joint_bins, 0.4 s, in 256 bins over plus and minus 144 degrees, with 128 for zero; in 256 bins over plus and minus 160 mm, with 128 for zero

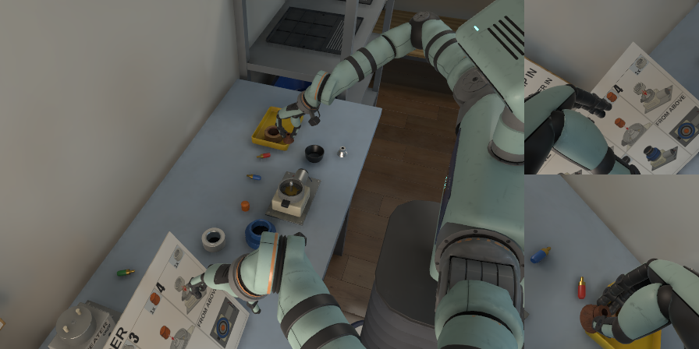R joints 58 76 -73 110 61 -59 84, 500 -307 105, 0 0 -100, 100 -3 0, 10, tips 12 27 104, 20 48 105, 5 50 105. L joints -7 110 21 132 102 -70 74, 382 325 309, 0 0 -100, -100 0 0, 81, tips 13 10 103, 18 -89 104, 3 -90 105. Torso joints 314. Base. Camera 168 637 990, 28 -63 -73, -93 -37 -4

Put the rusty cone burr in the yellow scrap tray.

126 127 129 115 129 132 127 0 128 128 128 128 128 128 128 128 128 128 128 128 128 128 128 128 255 128 128 128 128 128 128 128 128 128 128 128 128 128
